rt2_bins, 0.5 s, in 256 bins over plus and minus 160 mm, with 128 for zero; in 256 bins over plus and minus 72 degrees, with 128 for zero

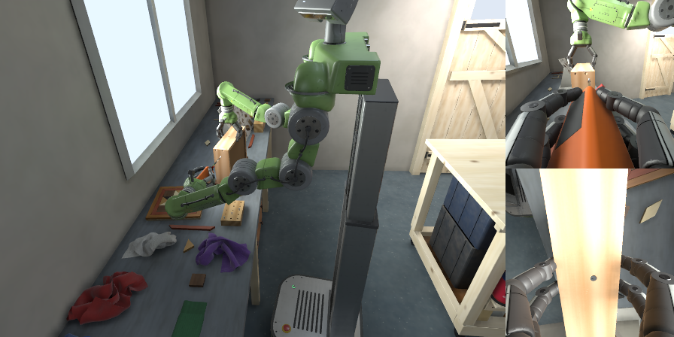R 540 -363 1060, 0 0 -100, 100 -1 0, 73, tips 18 -46 146, 18 42 146, -18 42 146, -18 -46 146. L 530 -13 1051, -7 -100 1, -100 6 -6, 16, tips 20 15 144, 18 -17 145, -18 -19 145, -18 18 145. Base. Camera 20 1003 1729, 24 -82 -51, -97 -26 -5

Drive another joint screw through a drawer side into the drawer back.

0 128 128 128 128 128 128 138 128 128 128 128 128 128 128 128 128 128 128 128 130 117 128 127 133 132 253 128 128 128 128 128 128 128 128 128 128 128 128 128 128 128
